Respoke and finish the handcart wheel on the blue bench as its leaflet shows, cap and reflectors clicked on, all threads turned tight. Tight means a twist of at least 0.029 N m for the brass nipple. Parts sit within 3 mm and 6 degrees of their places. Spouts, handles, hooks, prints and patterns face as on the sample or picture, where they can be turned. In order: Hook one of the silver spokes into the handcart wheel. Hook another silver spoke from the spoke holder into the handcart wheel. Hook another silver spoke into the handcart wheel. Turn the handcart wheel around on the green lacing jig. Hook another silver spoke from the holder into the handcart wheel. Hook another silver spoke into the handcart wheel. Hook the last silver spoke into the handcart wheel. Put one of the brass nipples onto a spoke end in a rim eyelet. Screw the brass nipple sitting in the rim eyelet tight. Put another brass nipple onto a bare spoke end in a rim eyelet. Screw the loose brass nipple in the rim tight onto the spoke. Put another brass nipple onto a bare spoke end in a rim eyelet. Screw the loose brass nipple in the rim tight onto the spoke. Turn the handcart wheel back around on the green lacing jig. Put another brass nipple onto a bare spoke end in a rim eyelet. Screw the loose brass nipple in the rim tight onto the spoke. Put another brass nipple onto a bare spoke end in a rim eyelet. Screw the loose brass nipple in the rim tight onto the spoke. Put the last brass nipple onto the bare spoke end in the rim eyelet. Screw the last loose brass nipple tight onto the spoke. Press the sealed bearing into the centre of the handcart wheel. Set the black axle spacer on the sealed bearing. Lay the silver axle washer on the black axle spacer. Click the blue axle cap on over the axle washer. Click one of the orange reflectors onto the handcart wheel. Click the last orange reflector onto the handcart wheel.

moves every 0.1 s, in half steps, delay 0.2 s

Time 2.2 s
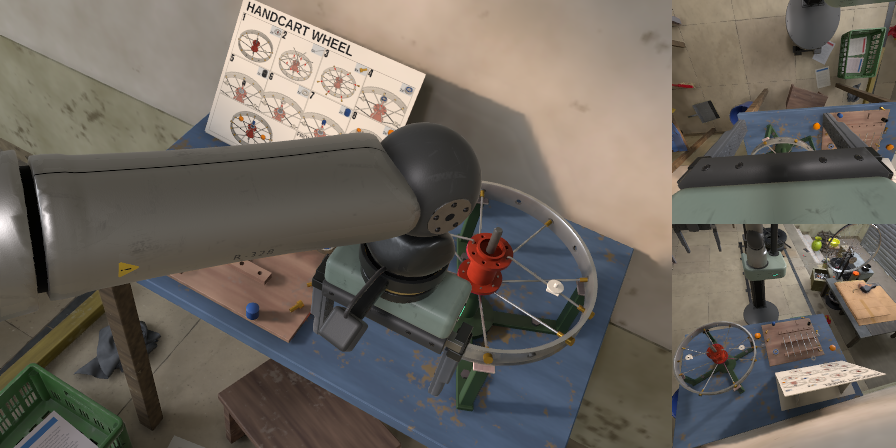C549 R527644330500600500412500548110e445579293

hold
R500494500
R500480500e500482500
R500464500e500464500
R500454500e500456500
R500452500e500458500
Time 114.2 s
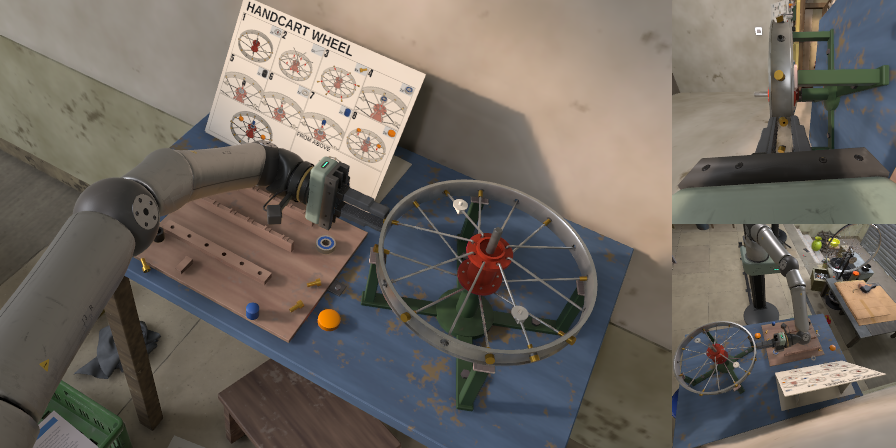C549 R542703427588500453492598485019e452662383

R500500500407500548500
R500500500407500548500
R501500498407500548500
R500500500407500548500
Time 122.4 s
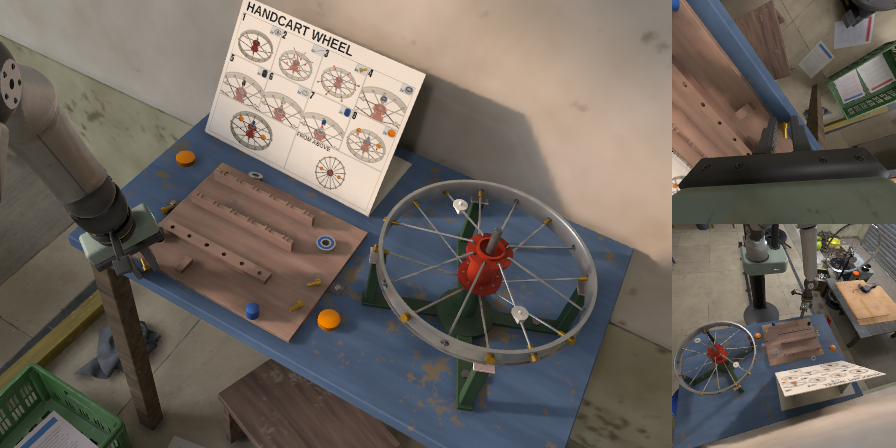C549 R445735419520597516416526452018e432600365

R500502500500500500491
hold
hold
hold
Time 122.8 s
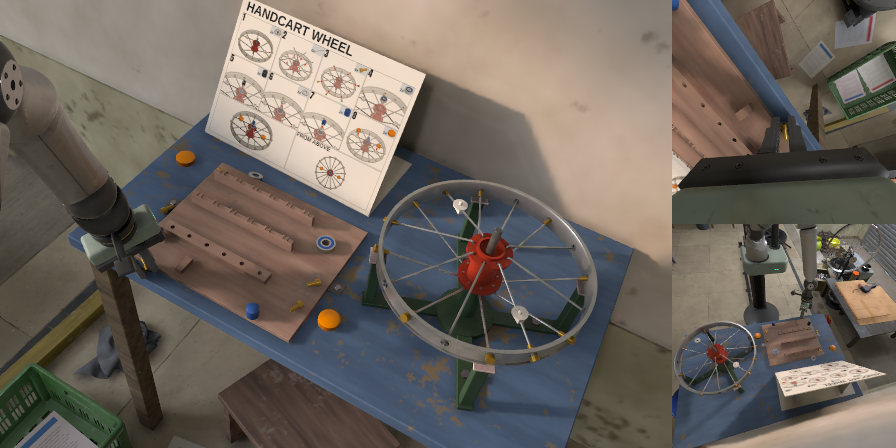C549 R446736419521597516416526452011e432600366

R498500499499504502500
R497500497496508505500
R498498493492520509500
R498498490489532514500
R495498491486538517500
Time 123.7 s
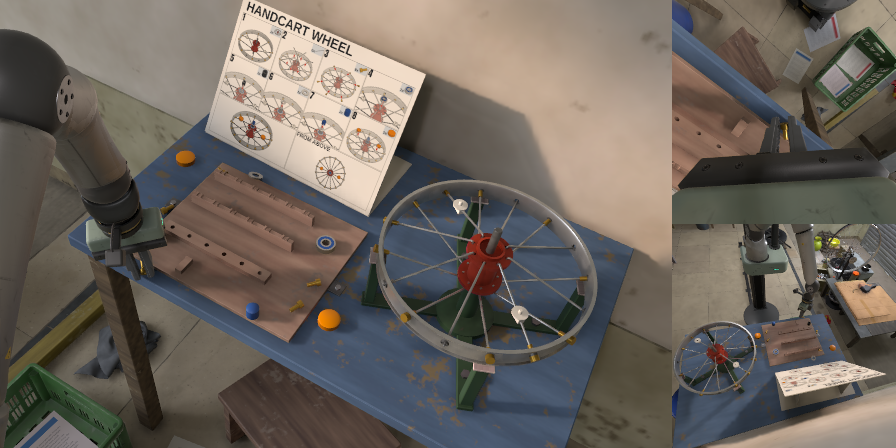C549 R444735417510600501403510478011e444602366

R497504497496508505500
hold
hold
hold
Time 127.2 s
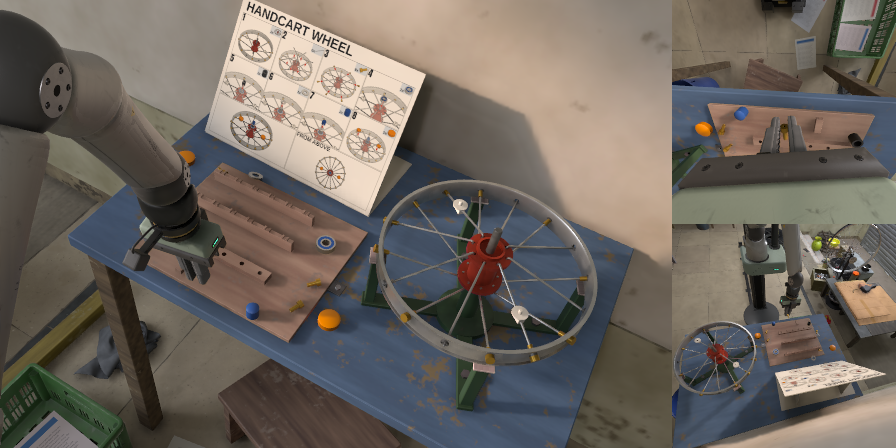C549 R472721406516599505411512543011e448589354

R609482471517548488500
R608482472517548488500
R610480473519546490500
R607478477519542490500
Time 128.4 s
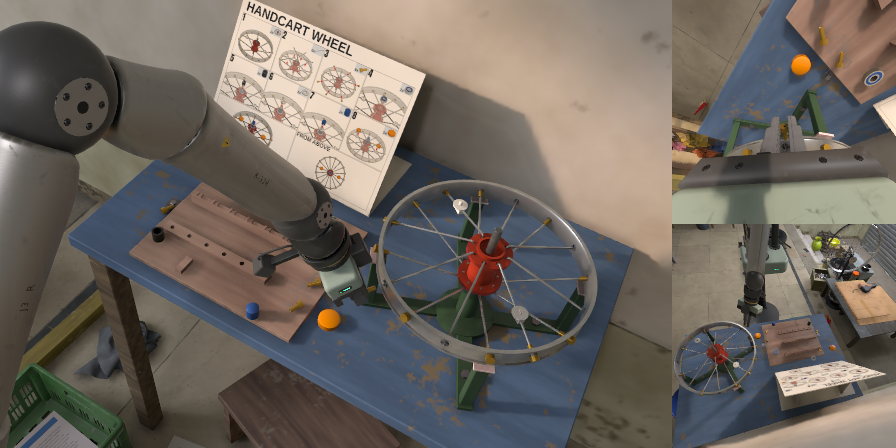C549 R532707393541590512471500596011e458588349

R500500500
hold
hold
R502498501502500501500
R506496502
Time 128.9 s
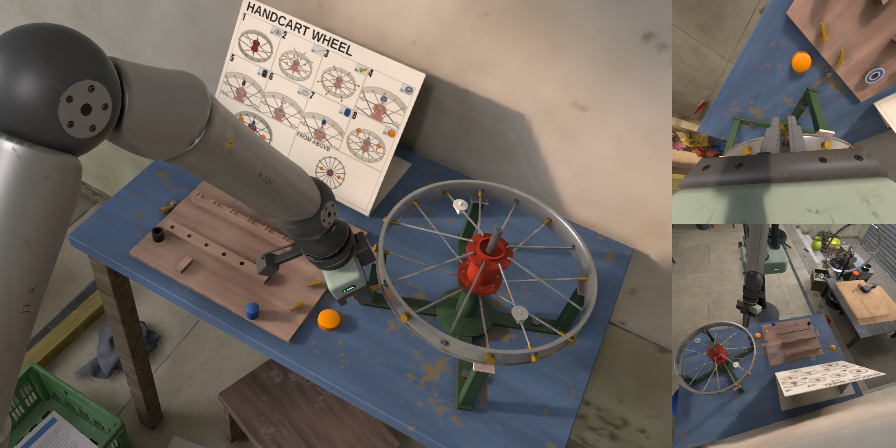C549 R532707393541590512471500596011e459588349

R507496504
R505498504
R504498501
hold
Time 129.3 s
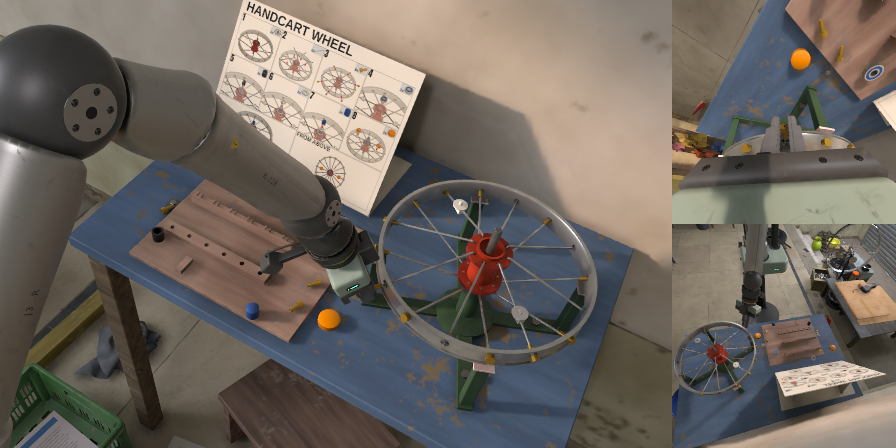C549 R534706393541590513471500596011e460587348

R503496500
hold
R503498500
hold
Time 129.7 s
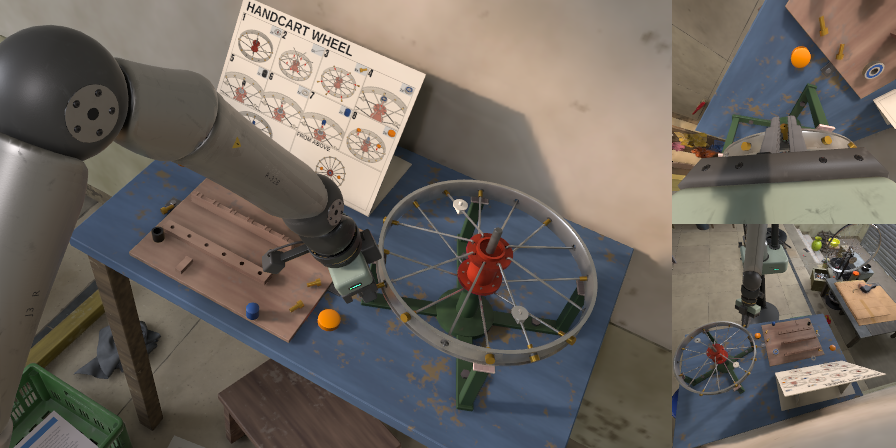C549 R534706393541590513471500596011e461587348

R504498501
R504498501
R506498502
R509498502
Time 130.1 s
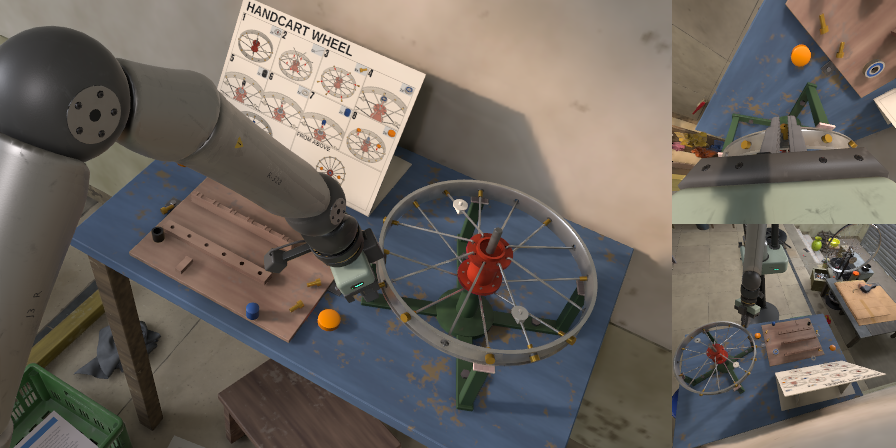C549 R535706393540591513471500596011e461587348

R509498502
R509498502
R510496503
R510496503
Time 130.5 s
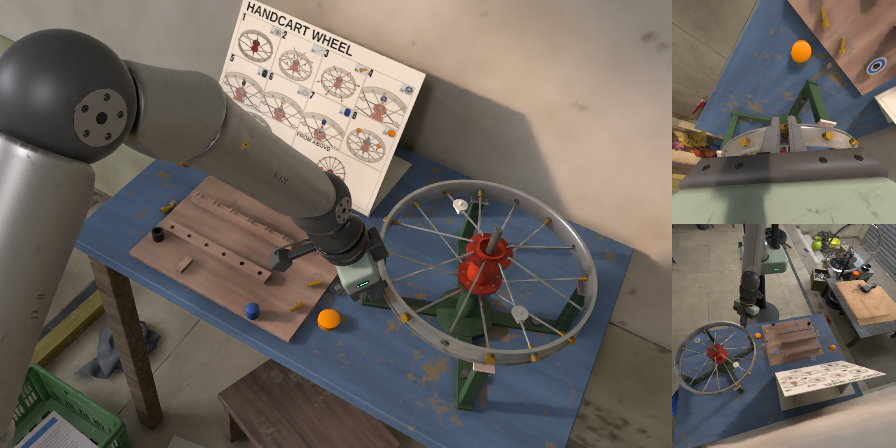C549 R537705394541591513471500596011e462588348

hold
R504498501500500500500
R502498501
hold
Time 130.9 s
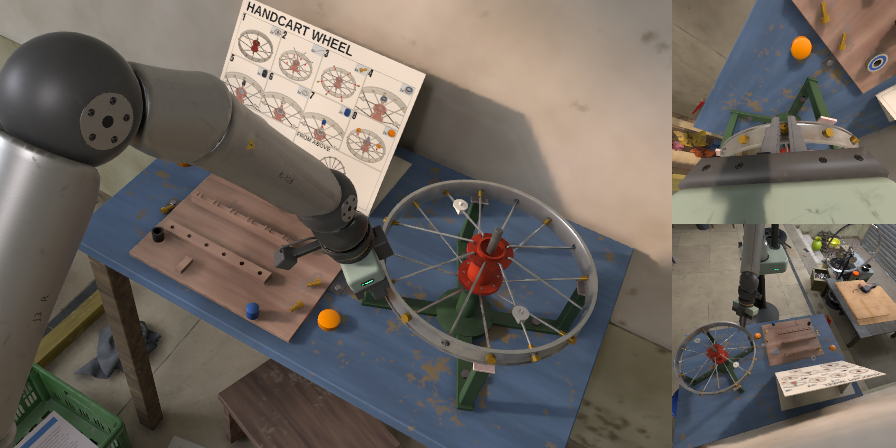C549 R538705394540591513471500596011e464588347

R500500500
hold
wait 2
R500500500500500500510
R500500500500500500509
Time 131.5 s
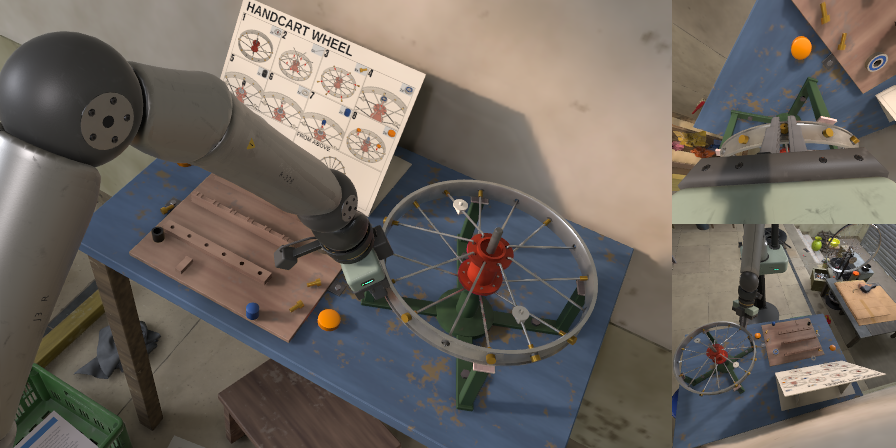C549 R538705394540591513471500596011e464588347

hold
hold
hold
hold
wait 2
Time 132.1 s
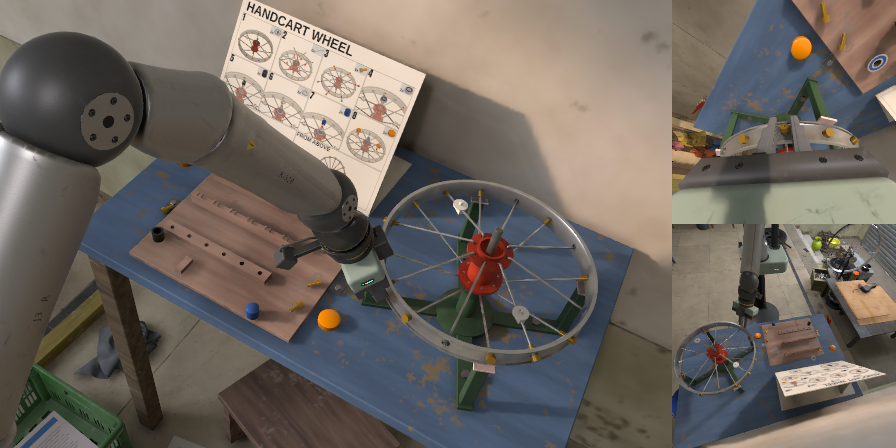C549 R538705394540591513471500596020e464588347

R496498499
R488494498503498500500
R480490496508494496500
R475490495515488494500
R473490498524480489500
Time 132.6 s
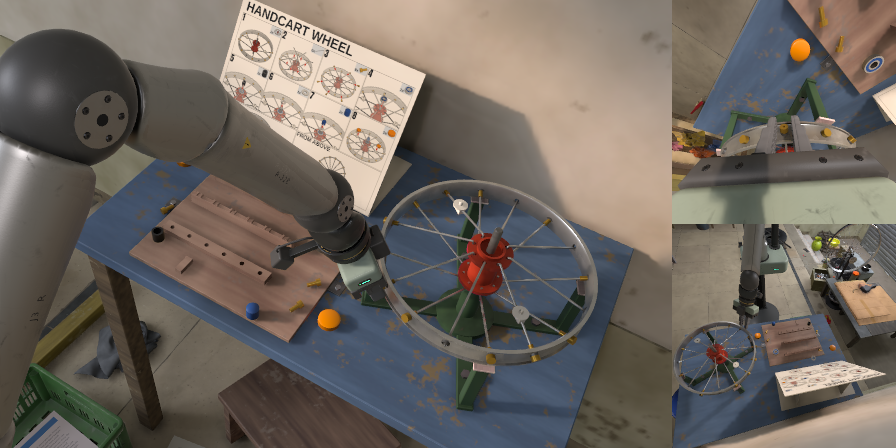C549 R536704394540590515470498595020e463587347

R477490499530474483500
R479492504532470477500
R485492506533468473500
R488492505529466462500
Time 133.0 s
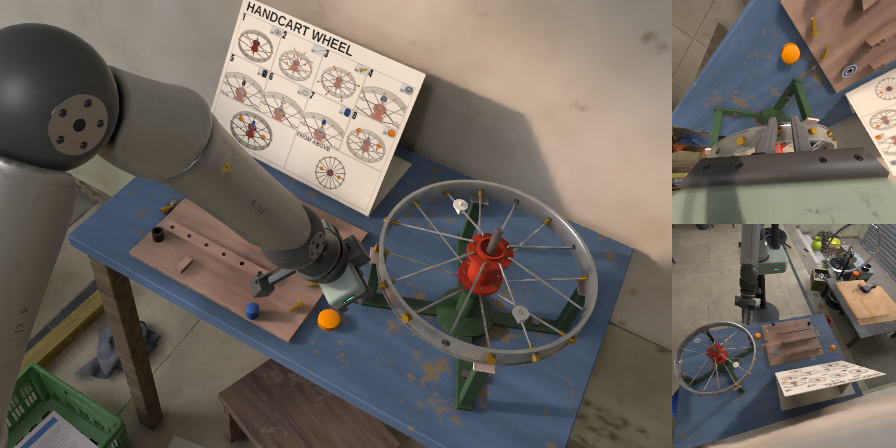C549 R531702394546581538453485587020e462582340

R489492504522466451500
R492496504508470439500
R499496502496476429500
R500498500482484424500
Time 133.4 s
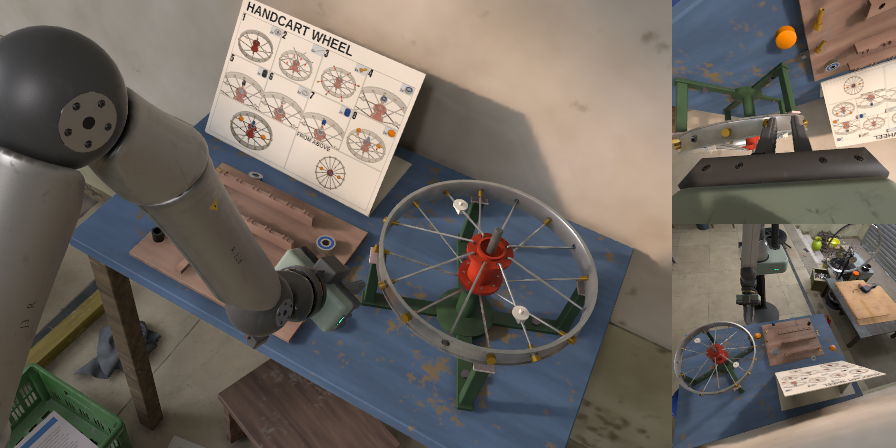C549 R528700395554555563429491569020e462584343

R504500498472494420500
R507500498462504420500
R508502496452510422500
R508502496443516427500
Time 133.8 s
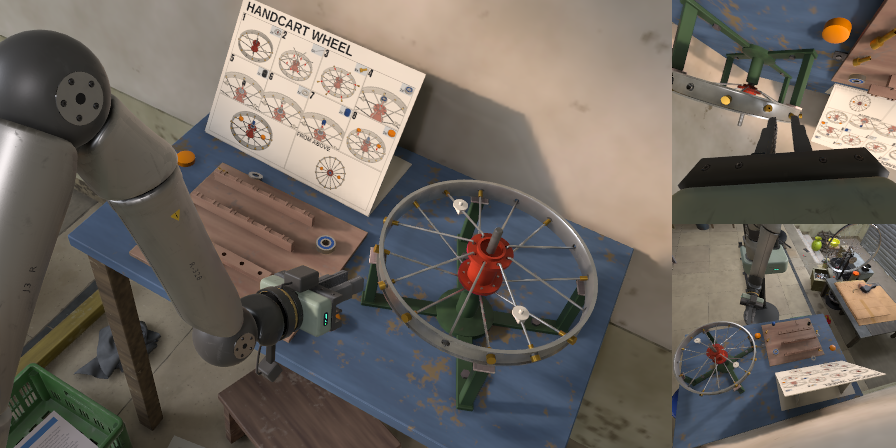C549 R528700394572530562432544558020e453597361

R509504495438520434500
R510506498430518440500
R511506499423518445500
R513506500423516452500
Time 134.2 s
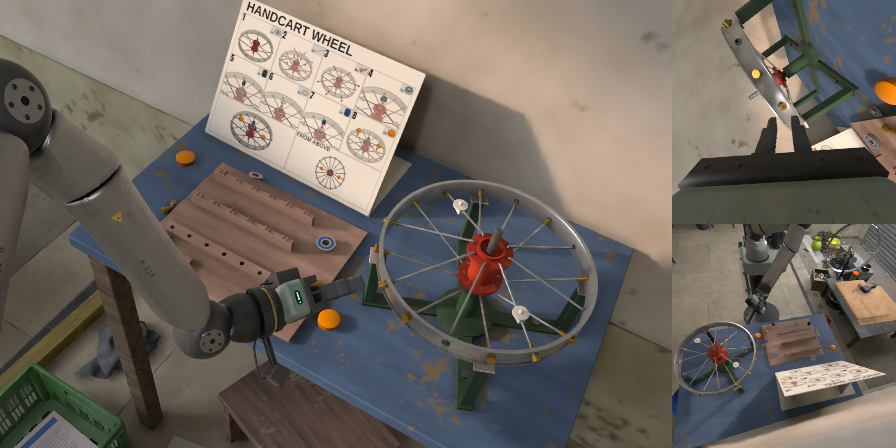C549 R530701393589511544474592530020e432616376

R515510504425512459500
R519508505437508469500e468560510
R519506505451506478500
R517506504470504489500
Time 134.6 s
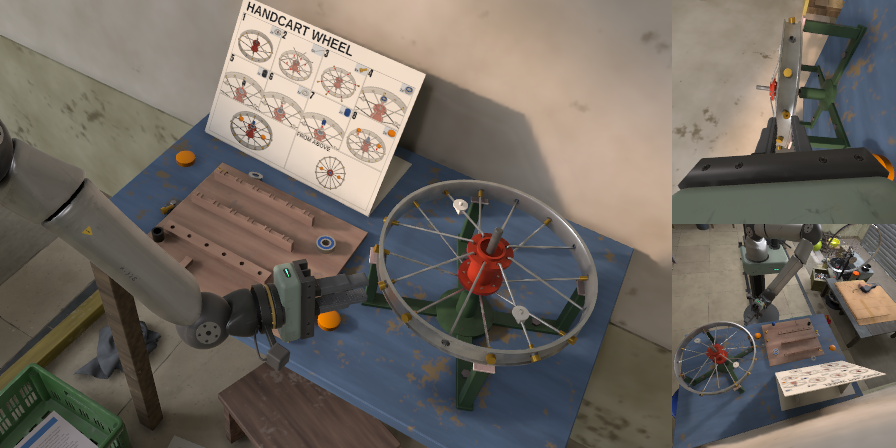C549 R533702393595501532507596474020e416634381

R511504506485500496500
R506502502
hold
R500500500500500500500
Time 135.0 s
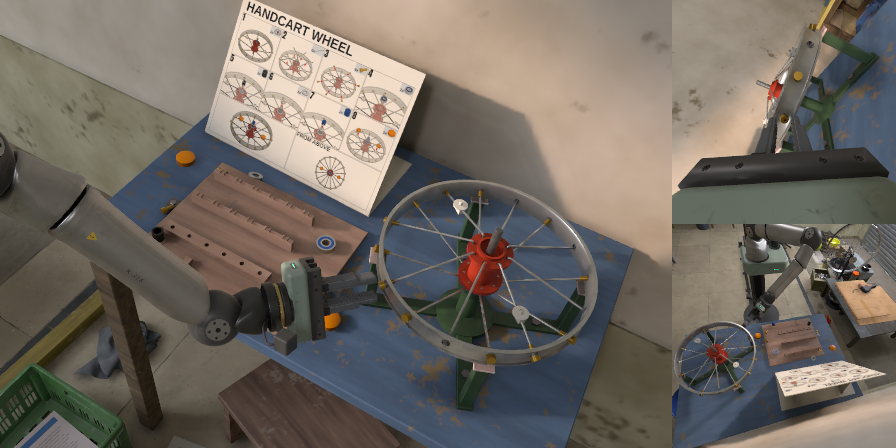C549 R536703394595500530514588455020e414641382

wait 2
R504500501
R506500502
R509500502500502500500
R509500502
R509500502
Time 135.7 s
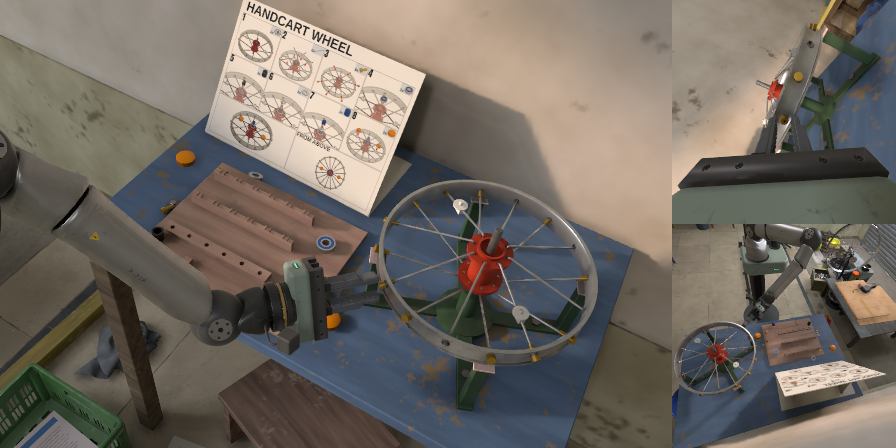C549 R537703394595500530514588455020e415641382

R507500501
hold
hold
R499500502500500500490
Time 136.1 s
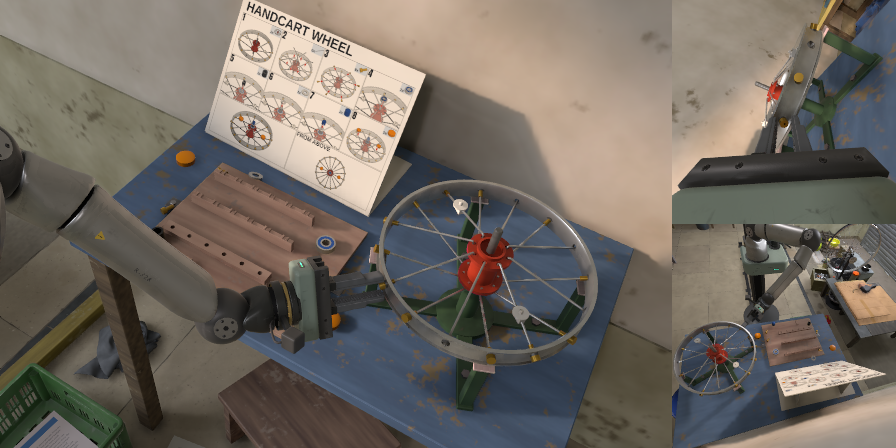C549 R539703394596500529513588455020e417642382

hold
R500500500
hold
hold
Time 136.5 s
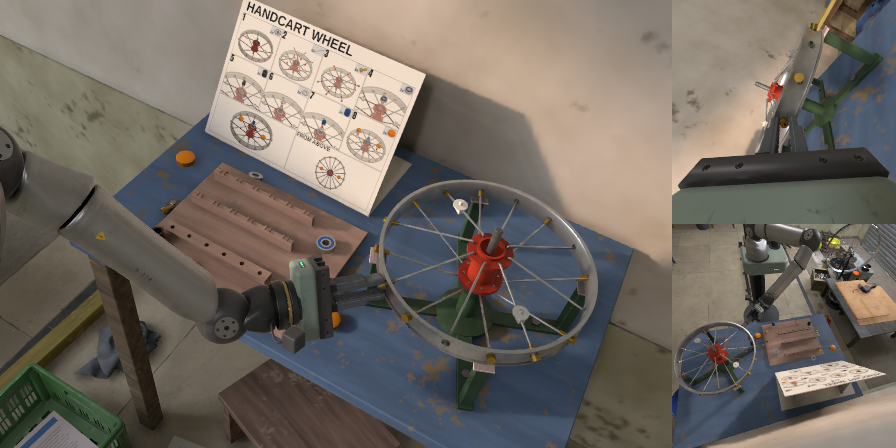C549 R539703395596500529514588455013e417642382

hold
R500500500521500506500
R500500500547500515500
R500500500569500523500
R500500500585500528500
R500500500593500532500
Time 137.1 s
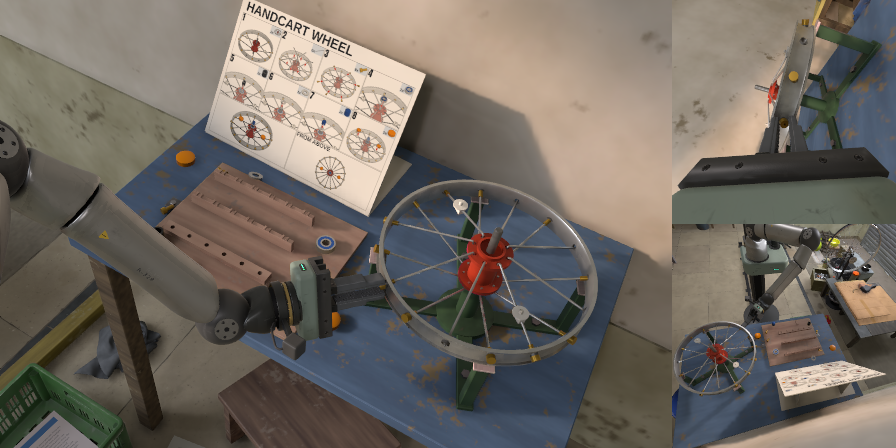C549 R539703395596499529509595471013e419639382

R500500500594500533500
R500500500594500530500
R501500498594500530500
R503500500594500530500
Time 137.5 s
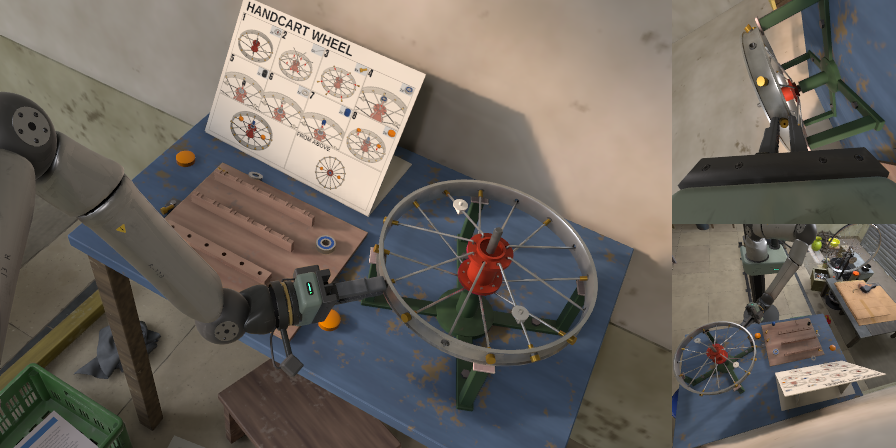C549 R539703395596500529488591539013e430630381

R503500500594500530500
R503500500594500530500
R503500500593500532500
R503500500594500533500
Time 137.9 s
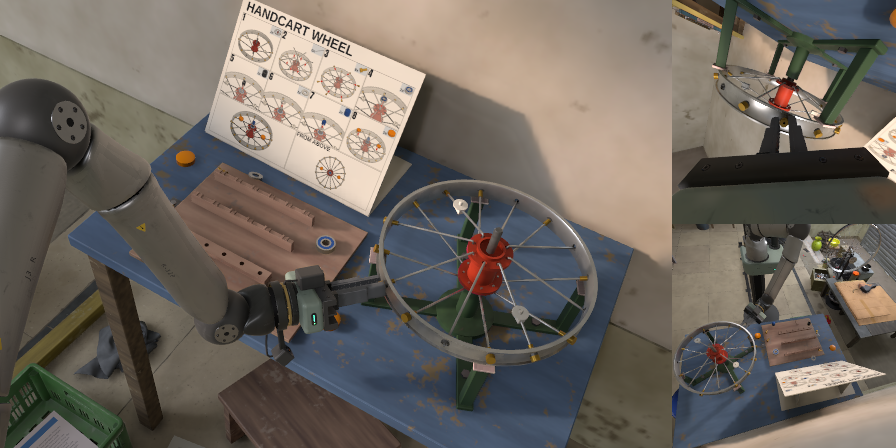C549 R539703395596499529473538589012e441623379

R503500500596502532500
R503502500594502530500
R501502498594500530500
R500502500594500530500
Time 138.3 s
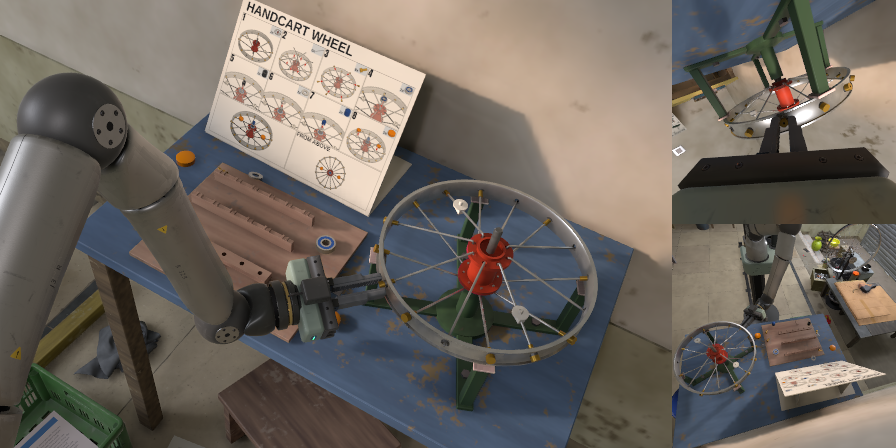C549 R539703395596500529473463589012e452618375

R502500501594502530500
R503500500593502532500
R503500500596500532500
R503500500596500532500
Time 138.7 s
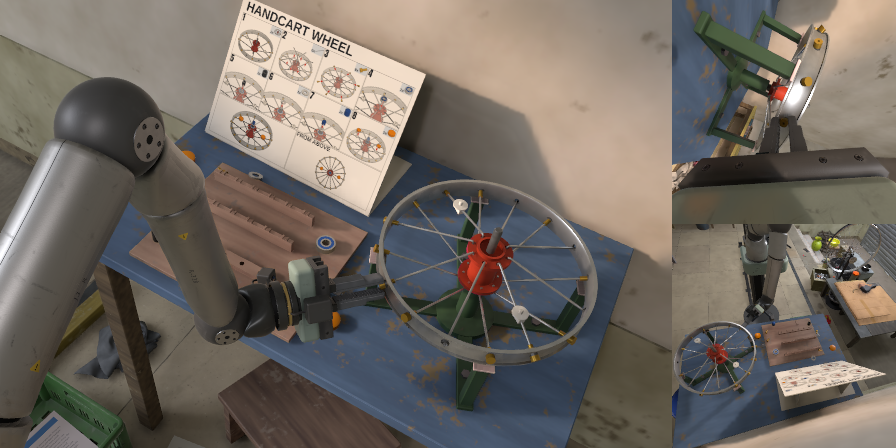C549 R539703395596500529487409540012e462615371

R503500500591500531500
R503500500584500527500
R503500500572502523500
R503500500553502517500
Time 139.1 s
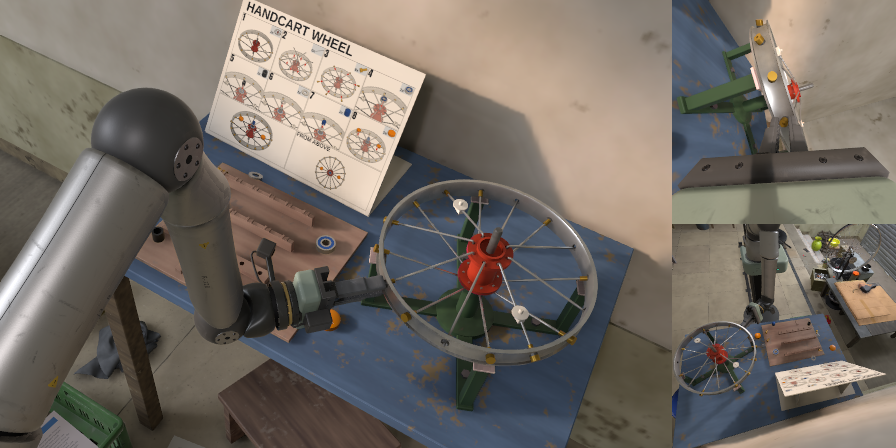C549 R539703395596500529509405470012e472614365

R503500500534500512500
R503500500516500505500
hold
hold
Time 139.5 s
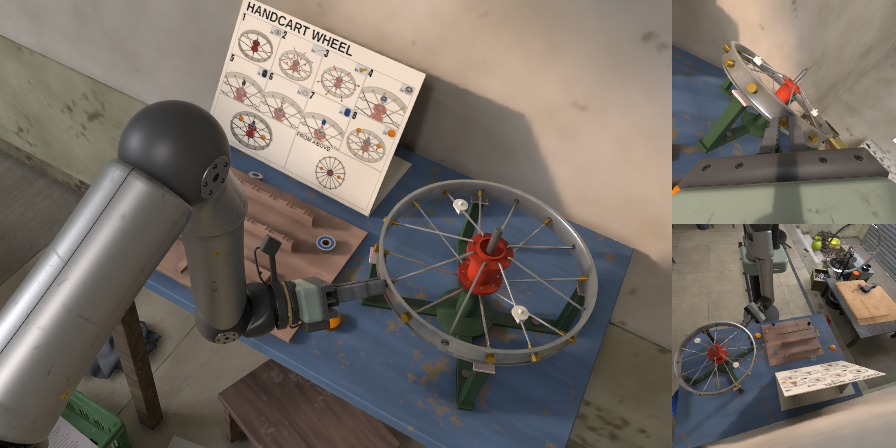C549 R539703395596500529521428433012e478614362

R503500500500500500507
hold
R503500500498500499500
hold
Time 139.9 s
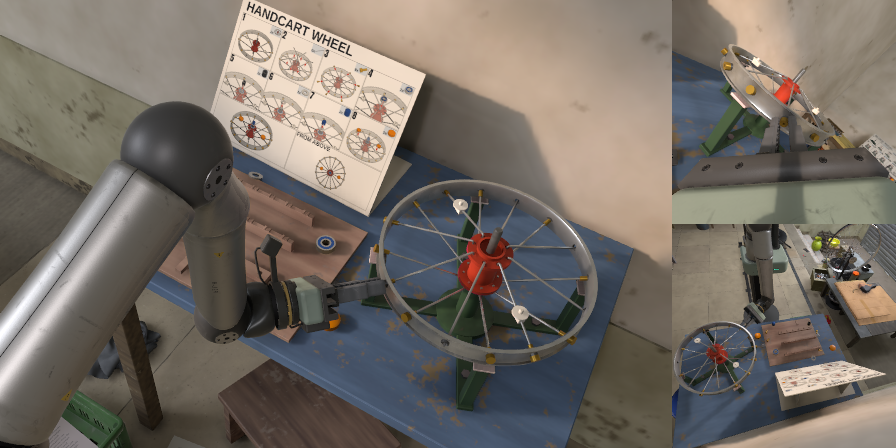C549 R539703395596500529521431431012e478614362

R498502499496500499500
R496502499484500495500
R496500499468500489500
R497500500440500482500
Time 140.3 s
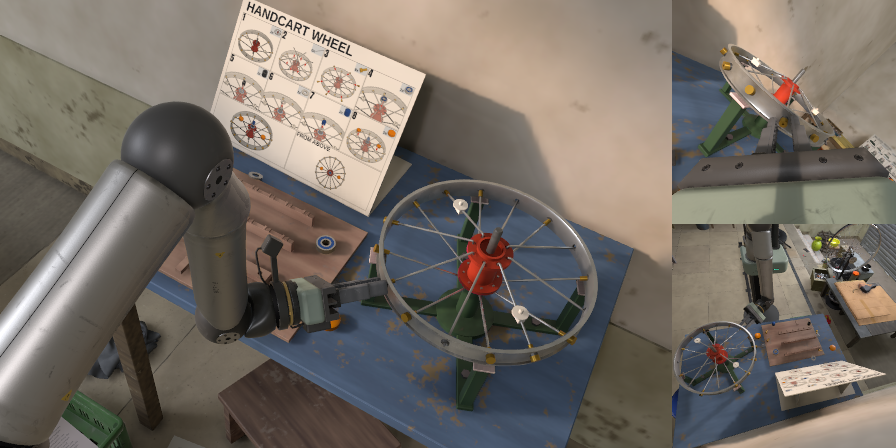C549 R539703394596500529521430432019e478614362

R498500499416500473500
R497500500406500470500
R500500500406500470500
R500500500406500470500
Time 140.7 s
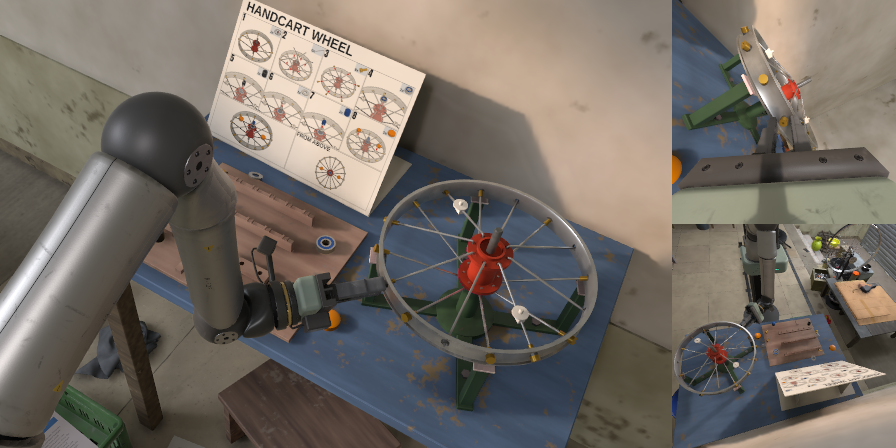C549 R539703394596500529510406469019e472614365

R500500500406500470500
R500500500406500470500
R500500500406500470500
R500500500405502471500
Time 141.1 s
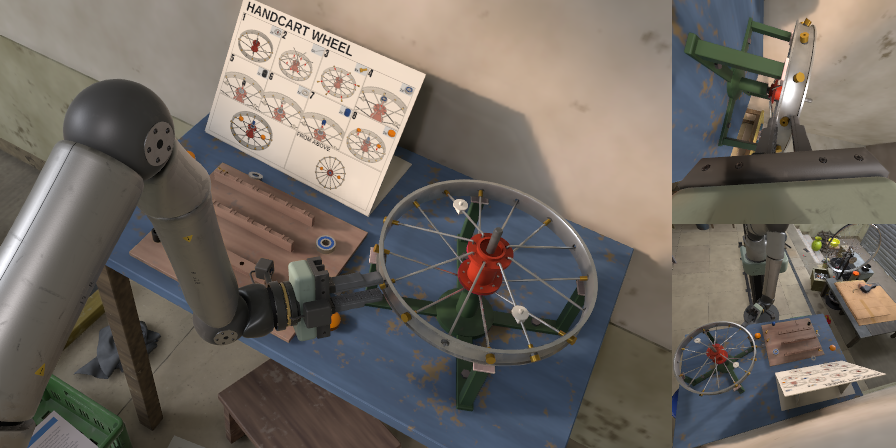C549 R539703395596500529488409540019e462615370

R500500500405502471500
R500500500406500470500
R500500500406500470500
R498500499404500468500
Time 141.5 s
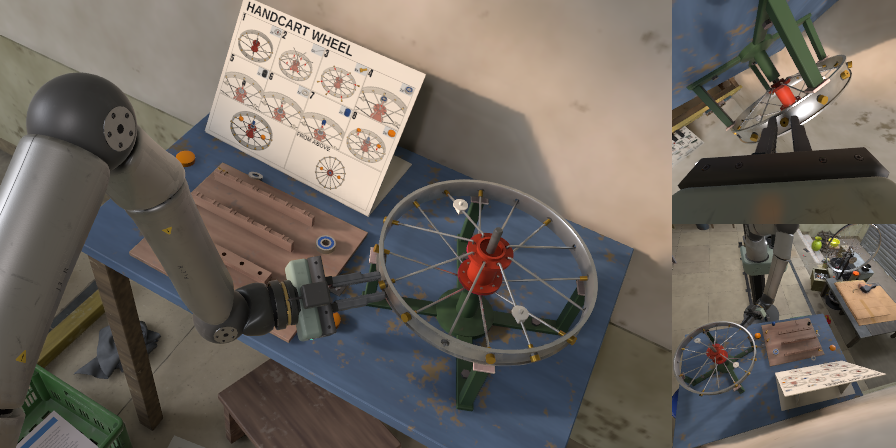C549 R539703394596500529473463589019e452618374

R498500499406500470500
R500500500406500470500
R500500500406500470500
R500500500406500470500
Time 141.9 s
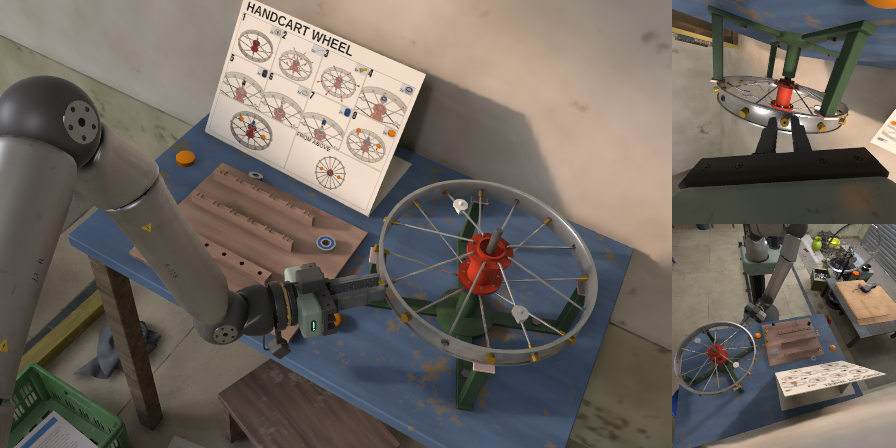C549 R539703394596500529473538588019e441622378

R500500500406500470500
R500500500406502470500
R500500500406502470500
R500500500412500472500
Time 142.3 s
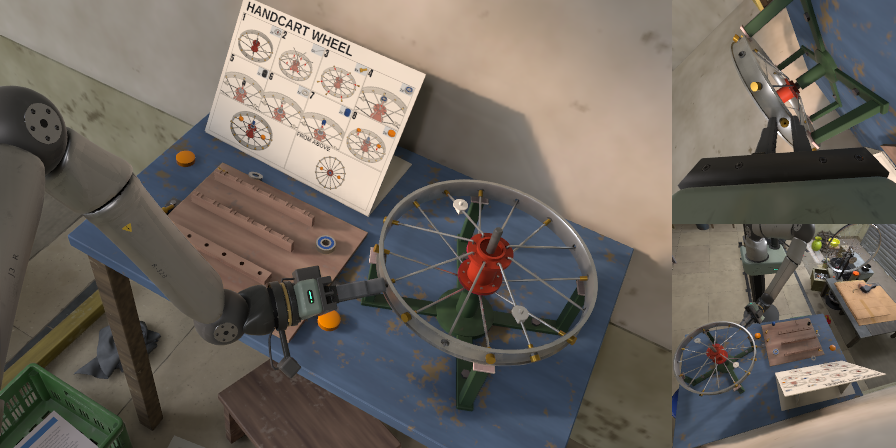C549 R539703394596500530488591539019e431629381

R500500500422500475500
R502500501441500480500
R503500500459500487500
R503500500478500492500
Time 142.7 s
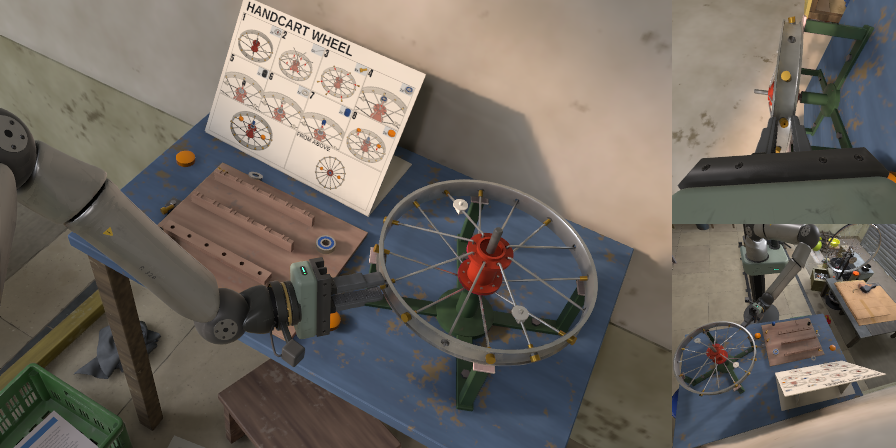C549 R539703394596500529508596473019e420637382

hold
hold
hold
R500500500500500500491
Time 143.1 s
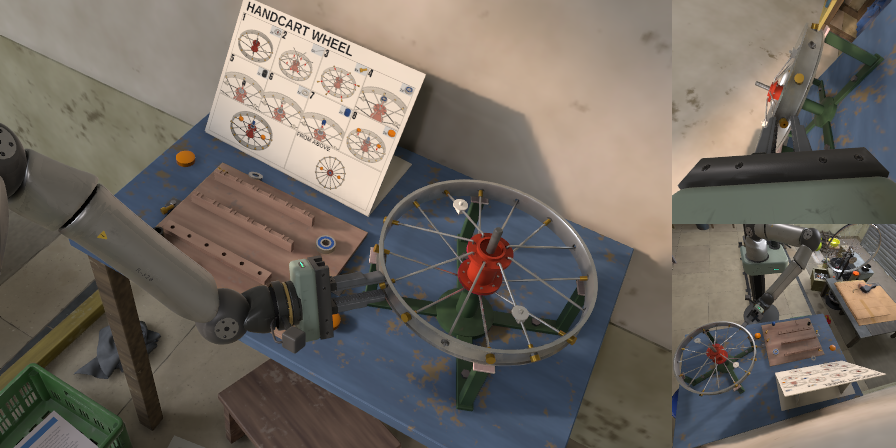C549 R539703395596500529514588455019e418641382

hold
hold
hold
R500500500512500505500
R500500500534500512500
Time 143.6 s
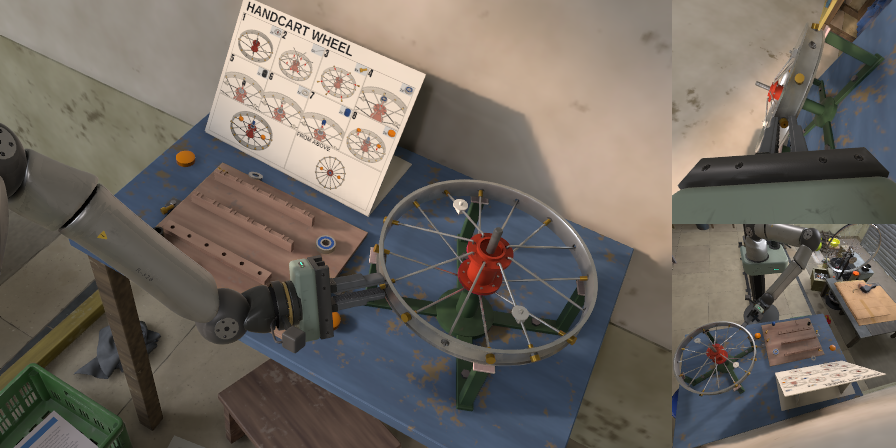C549 R539703395596500529514588455013e418641382

R500502500557500518500
R500502500578500525500
R500500500591500531500
R500500500594500533500
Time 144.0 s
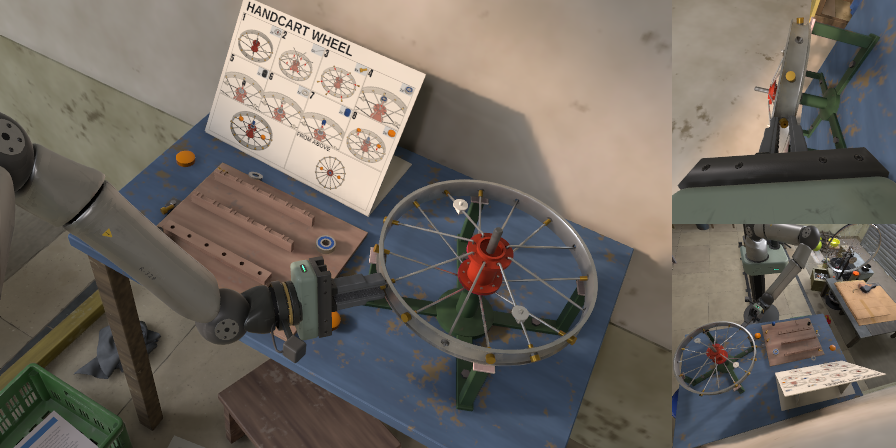C549 R539703395596499529507597478013e421637382

R500500500593500532500
R500500500594500530500
R501500498594502530500
R503500500594500530500
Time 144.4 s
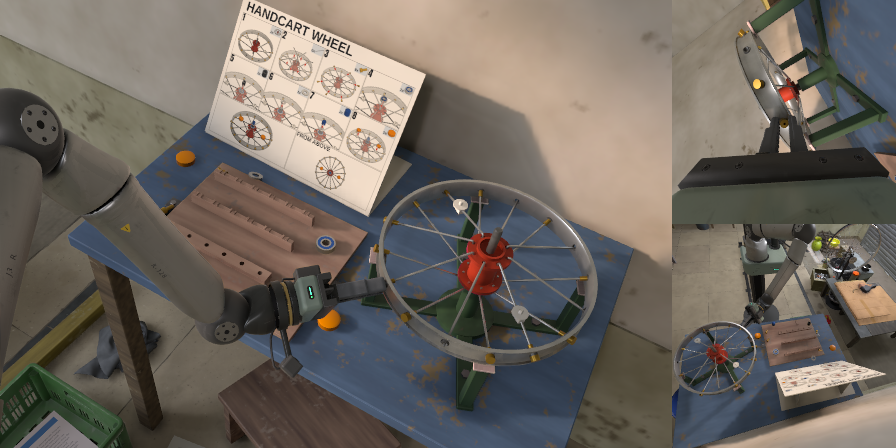C549 R539703395596500529486587547012e432628381

R503500500594500530500
R503500500596500532500
R503500500596500532500
R501500498594500530500
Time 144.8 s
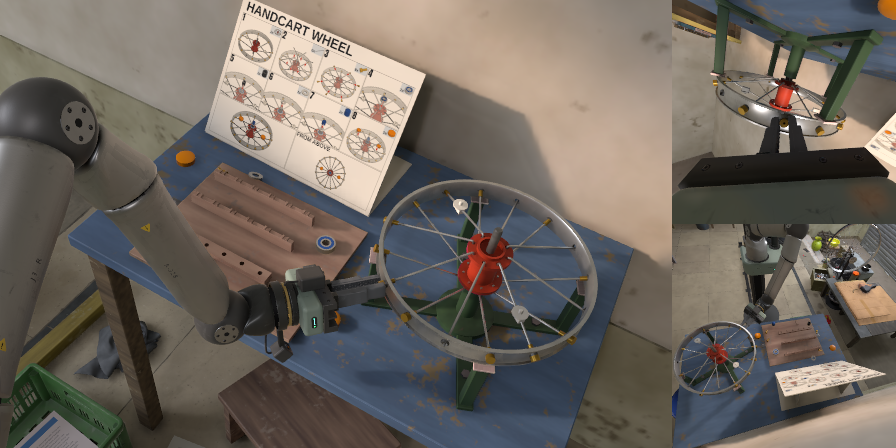C549 R539703395596500529472529592012e443622378

R501500498594500530500
R501500498593500532500
R503500500593502532500
R503500500594502530500
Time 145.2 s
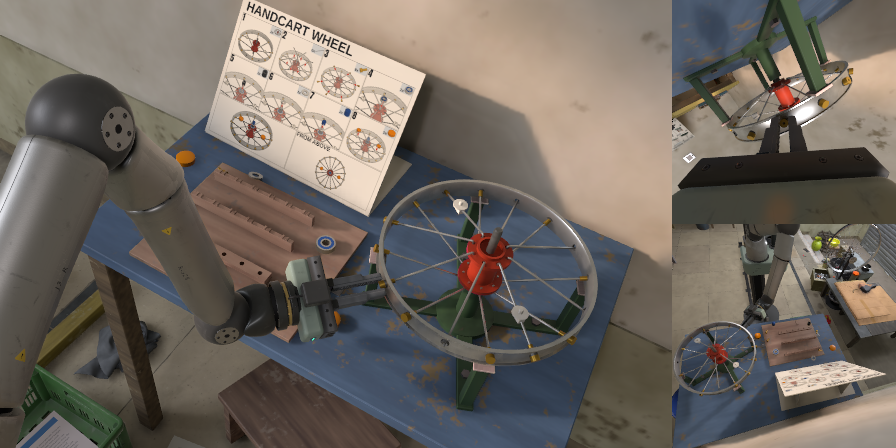C549 R539703395596500530474454585012e454618374

R503500500594502530500
R503500500596500532500
R503500500596500532500
R503500500594502530500
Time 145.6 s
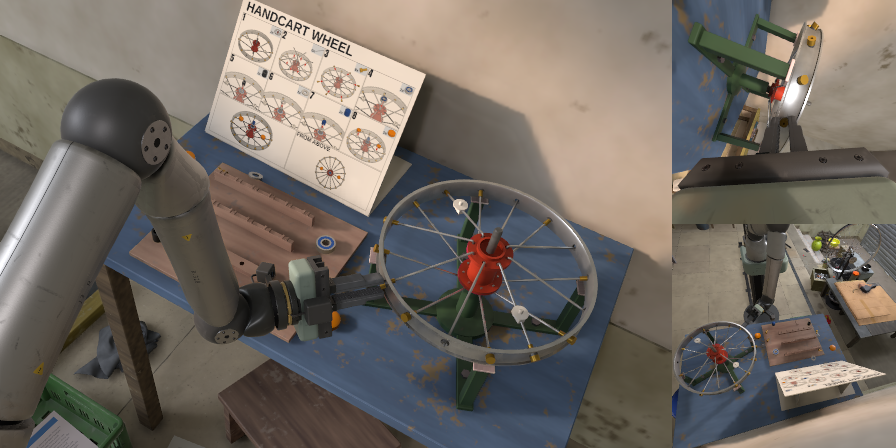C549 R539703395596500529490406532012e464615370

R503500500588502528500
R503500500578500525500
R503500500563500521500
R503500500544500516500
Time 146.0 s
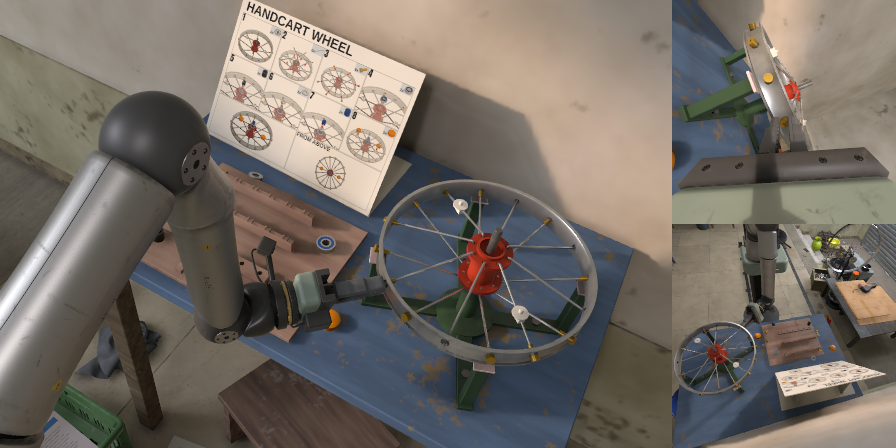C549 R539703395596500529511408462012e474614364

R503502500526500509500
hold
hold
R503500500498500499507
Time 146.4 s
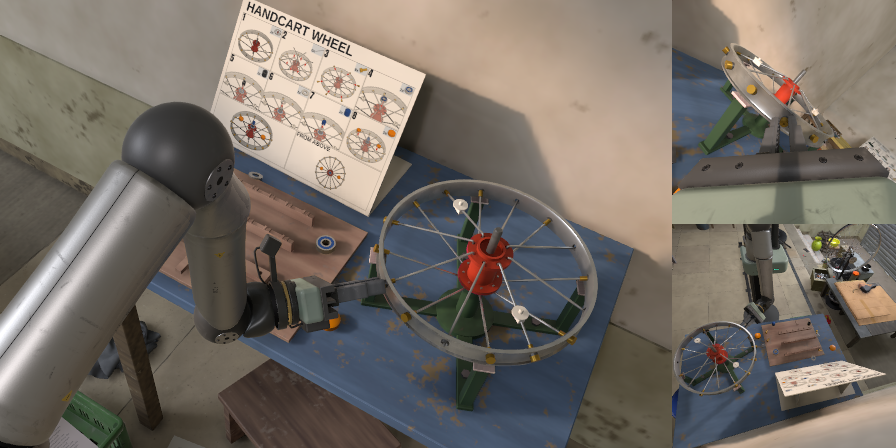C549 R539703395596500529521430432012e479614361

hold
hold
hold
R498502499497502500500
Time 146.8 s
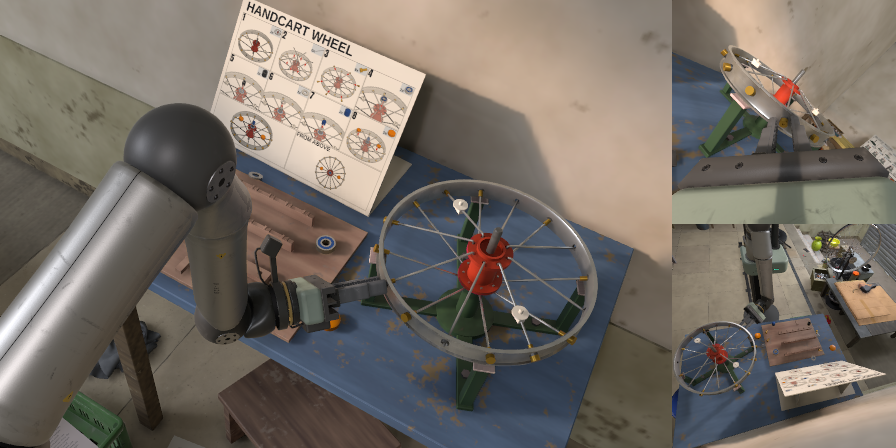C549 R539703395596500529521430431019e479614361

R497502497484502495500
R496500499465500489500
R497500500440500482500
R498500499418500474500
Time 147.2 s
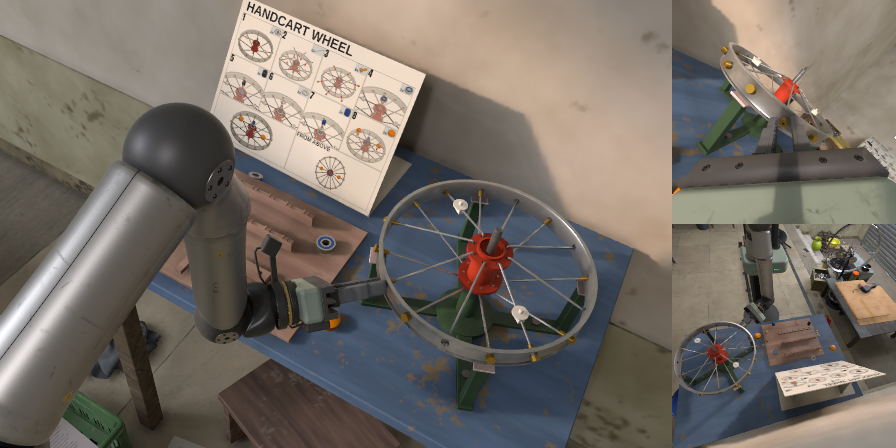C549 R539703394596500529519426435019e478614362

R500502500408498471500
R500500500405500471500
R500500500406500470500
R499500502406500470500
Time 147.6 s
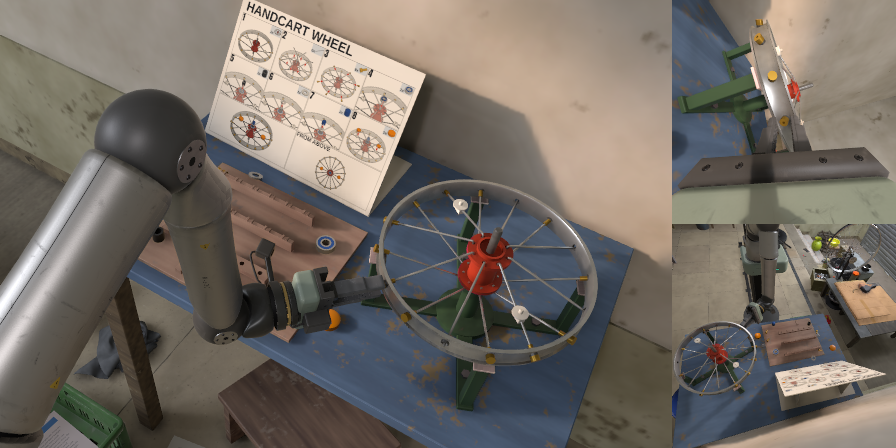C549 R539703394596500529504401486019e470614366

R500500500404500468500
R500500500406500470500
R498500499406500470500
R498500499406500470500
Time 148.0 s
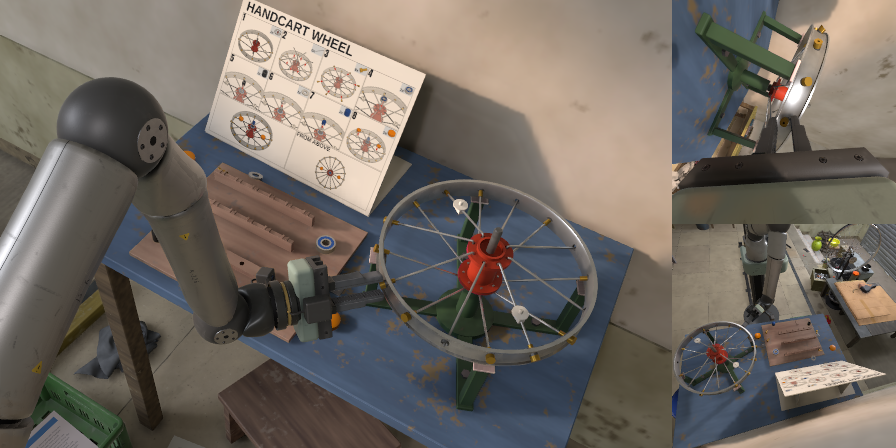C549 R539703395596500529483419556019e460616371

R500500500406502470500
R500500500406502470500
R500500500405500471500
R500500500405500471500
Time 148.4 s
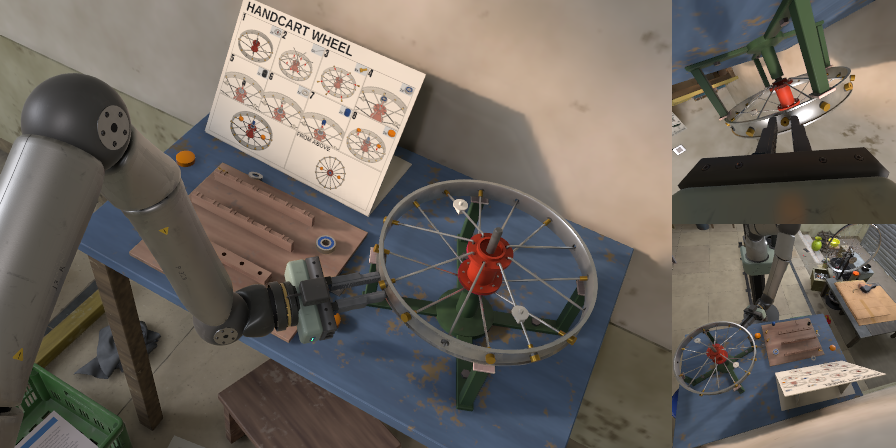C549 R539703394596500529471482594019e450619375

R500500500406500470500
R499500502406500470500
R498500499404500468500
R500500500406500470500
